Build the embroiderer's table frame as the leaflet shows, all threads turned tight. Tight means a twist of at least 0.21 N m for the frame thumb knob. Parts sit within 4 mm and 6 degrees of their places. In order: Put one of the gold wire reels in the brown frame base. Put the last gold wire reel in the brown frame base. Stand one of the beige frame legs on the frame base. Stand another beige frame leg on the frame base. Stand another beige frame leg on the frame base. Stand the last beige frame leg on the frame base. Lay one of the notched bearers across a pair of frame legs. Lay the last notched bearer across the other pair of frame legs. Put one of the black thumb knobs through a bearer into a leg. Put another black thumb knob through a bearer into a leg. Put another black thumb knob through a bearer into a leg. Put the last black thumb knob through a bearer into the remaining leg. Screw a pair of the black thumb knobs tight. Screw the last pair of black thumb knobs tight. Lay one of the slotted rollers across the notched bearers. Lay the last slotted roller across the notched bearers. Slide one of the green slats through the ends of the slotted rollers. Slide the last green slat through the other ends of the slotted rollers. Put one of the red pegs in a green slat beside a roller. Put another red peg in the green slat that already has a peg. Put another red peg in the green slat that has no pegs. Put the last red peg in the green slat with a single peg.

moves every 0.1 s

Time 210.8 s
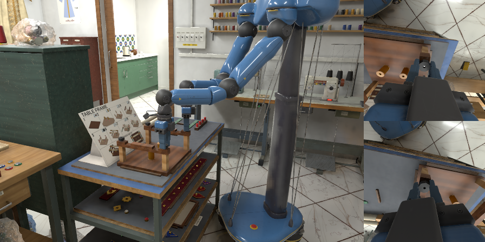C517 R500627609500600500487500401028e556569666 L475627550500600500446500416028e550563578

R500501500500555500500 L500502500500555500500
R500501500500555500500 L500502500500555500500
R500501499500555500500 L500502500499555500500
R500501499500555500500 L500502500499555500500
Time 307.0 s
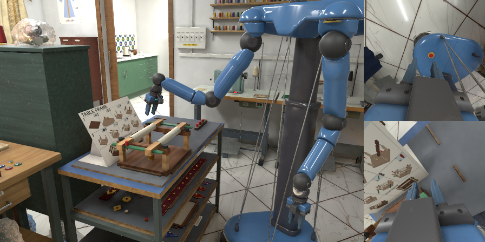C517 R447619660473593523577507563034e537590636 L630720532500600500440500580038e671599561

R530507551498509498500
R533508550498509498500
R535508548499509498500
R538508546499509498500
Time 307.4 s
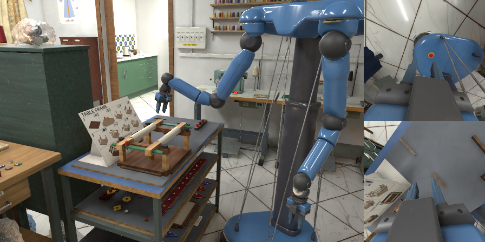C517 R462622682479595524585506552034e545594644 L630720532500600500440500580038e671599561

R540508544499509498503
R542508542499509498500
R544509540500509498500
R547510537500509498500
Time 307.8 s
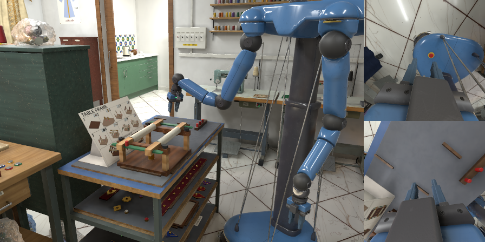C517 R479626698484596524591505541037e554597648 L630720532500600500440500580038e671599561

R548510535499510498500
R550510532499510498500
R552511529500510498500
R553511525500510498500
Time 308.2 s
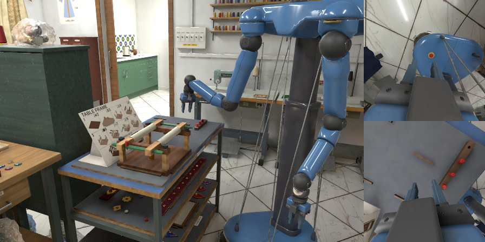C517 R504631714491596525597503525037e565600649 L630720532500600500440500580038e671599561

R552512521500510497500
R546513516500509498500
R538513512501507498500
R525512507501504498500
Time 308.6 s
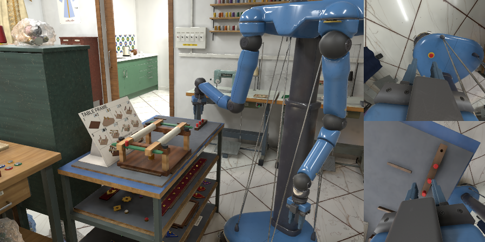C517 R524637721496597526599500513037e573602646 L630720532500600500440500580038e671599561

R513510503500502499500
R505506501
R502502501500501500500
hold
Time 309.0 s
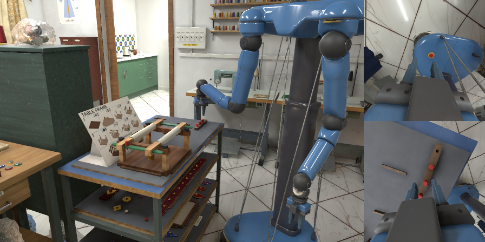C517 R526639722497597526599500512037e574602645 L630720532500600500440500580038e671599561

R500500500
hold
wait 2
R500509499
R500518499
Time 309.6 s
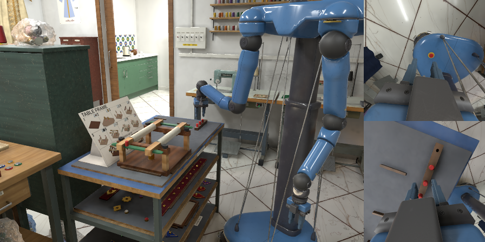C517 R526641721497597526599500512037e575602644 L630720532500600500440500580038e671599561

R500522499
R500521499
R501518499
R501514500
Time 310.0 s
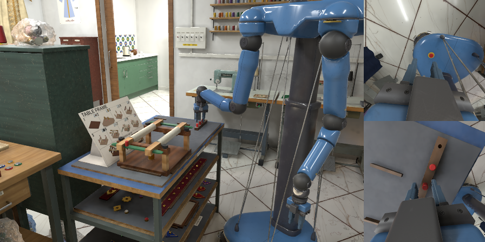C517 R526651721497597526599500512037e576602643 L630720532500600500440500580038e671599561

R500507500
hold
hold
R500500500500500500463
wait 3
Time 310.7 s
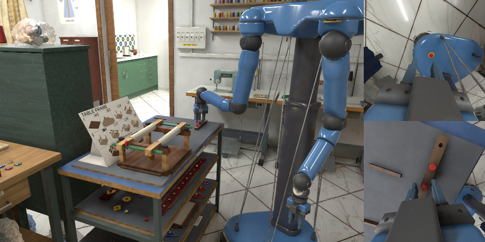C517 R526652721497597526599500512037e576602643 L630720532500600500440500580038e671599561

hold
hold
hold
hold
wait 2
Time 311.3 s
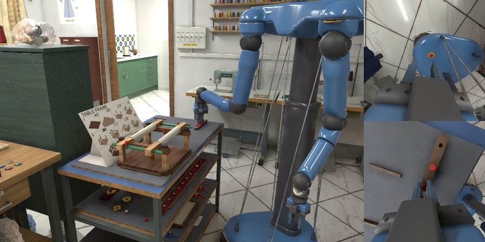C517 R526652721497597526599500512015e576602643 L630720532500600500440500580038e671599561

R500488500
R500476500
R497465499501499500500
R493458498
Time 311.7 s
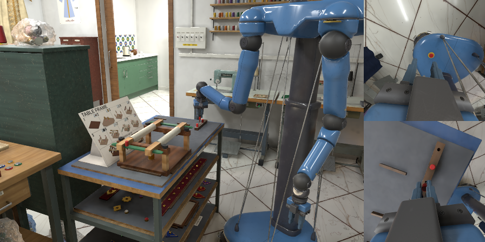C517 R525642721497596527599500512015e575602643 L630720532500600500440500580038e671599561

R485456495501497501500
R476457492501495502500
R465462487502494502500
R456468483502492502500
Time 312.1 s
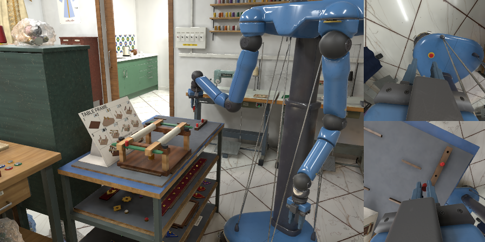C517 R515624717493596529598502519015e569601648 L630720532500600500440500580038e671599561

R451475477502491503500
R449481472502491503500
R449485468501490503500
R451488465501490504500
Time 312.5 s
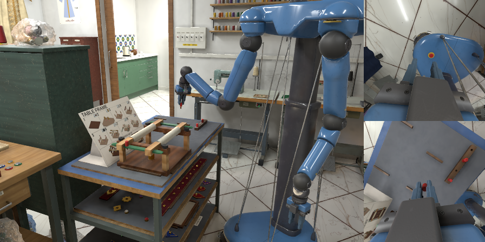C517 R490614703484594530594505535015e559598649 L630720532500600500440500580038e671599561

R453491462500490504500
R455492459500490503500
R457493456500490502500
R460495454499491502500
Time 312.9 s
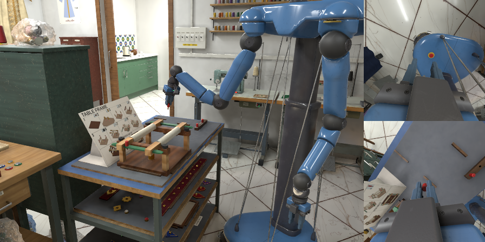C517 R470610684476593527587508548015e550596645 L630720532500600500440500580038e671599561

R463496451499491502500
R466496449499490502500
R469497448499491501500
R471497447499491501500
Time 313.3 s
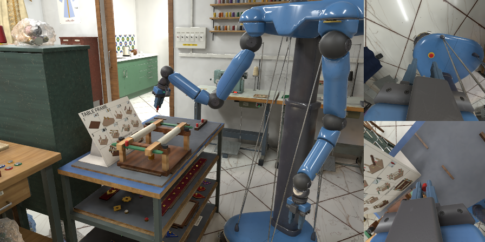C517 R455609661471593523580510560015e542593639 L630720532500600500440500580038e671599561

R474498445499491501500
R477498443498491500500
R480498442498491500500
R483498441499492500500
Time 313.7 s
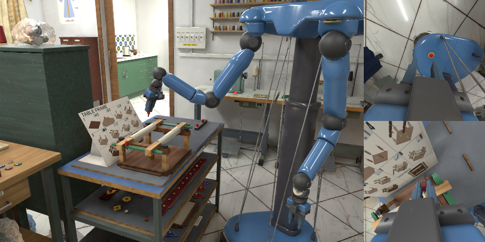C517 R445608636468593517571511570015e536589630 L630720532500600500440500580038e671599561

R487499440499492499500
R490500440499492499500
R492499440499492499500
R495499440500492498500
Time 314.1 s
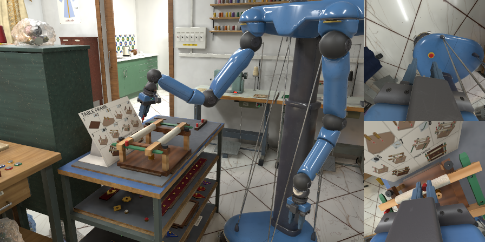C517 R441608608469594513562510578015e531585620 L630720532500600500440500580038e671599561

R499500439500492498500
R502501439500492498500
R505501440500492498500
R507501440501493497500
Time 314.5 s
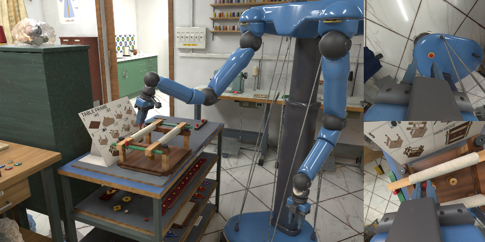C517 R442609581471595510553507585015e528580608 L630720532500600500440500580038e671599561

R510501441501493497500
R513502442501493497500
R514503448501494497500
R513503454502494497500
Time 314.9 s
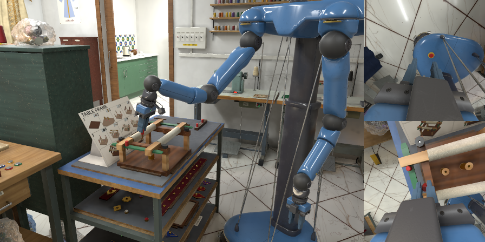C517 R447610557474596510544502590015e527573595 L630720532500600500440500580038e671599561

R512504463501495498500
R510505473501497499500
R507506483501498499500
R505506490
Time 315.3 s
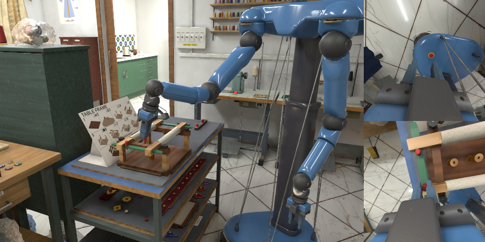C517 R451613545476596511540500592015e528569588 L630720532500600500440500580038e671599561

R502503495
R500501498
R500500500
hold
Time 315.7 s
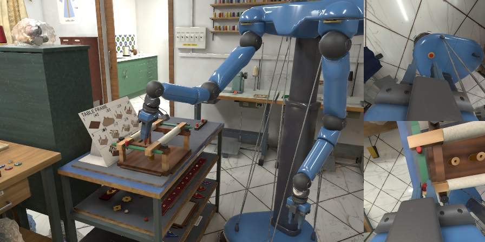C517 R452613545476596511540500592015e528569587 L630720532500600500440500580038e671599561

hold
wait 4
R500506500500499499500
R500513500
R500512501
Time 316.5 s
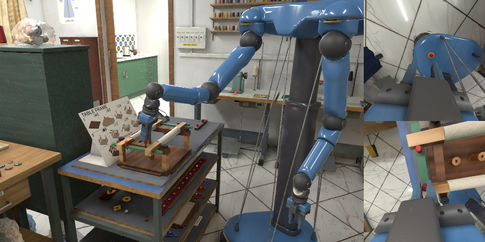C517 R452616545477597511539499592015e528569587 L630720532500600500440500580038e671599561

R501509501
R501508500
R501508500
R500509500
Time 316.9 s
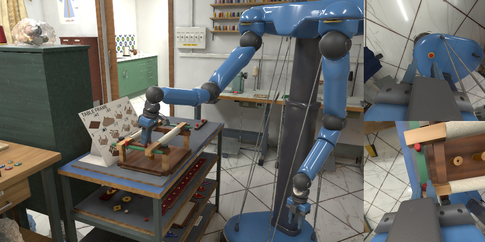C517 R452619545476597510539500592015e528569588 L630720532500600500440500580038e671599561

R500512500
R500513500
R500513501
R500512501
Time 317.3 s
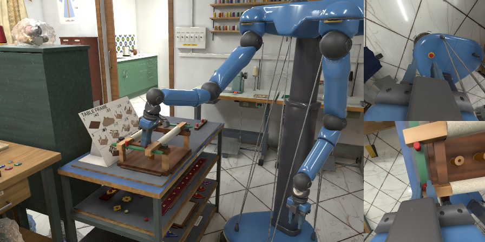C517 R452622545476597510539500592015e528569588 L630720532500600500440500580038e671599561

R500511501
hold
R500508501
hold
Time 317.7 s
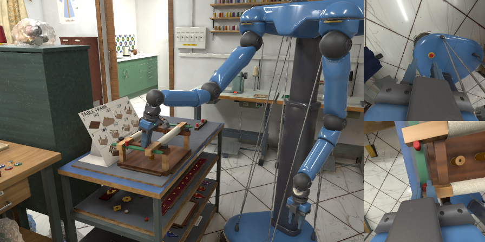C517 R452623545476597510539500592015e528570588 L630720532500600500440500580038e671599561

hold
R500509500
hold
R500508501
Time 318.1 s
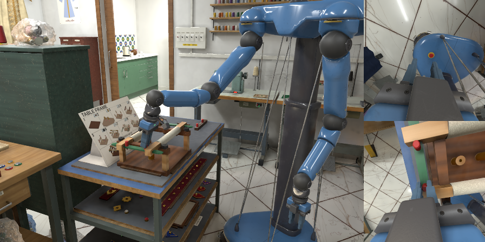C517 R452623545476597510539500592015e528569588 L630720532500600500440500580038e671599561

hold
hold
R500504501
R500501501500500500516
R500501500
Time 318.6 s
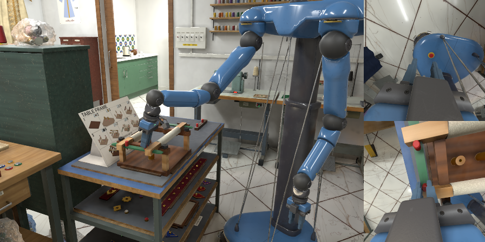C517 R452623545476597510539500592015e529570588 L630720532500600500440500580038e671599561

hold
hold
R500500501
hold
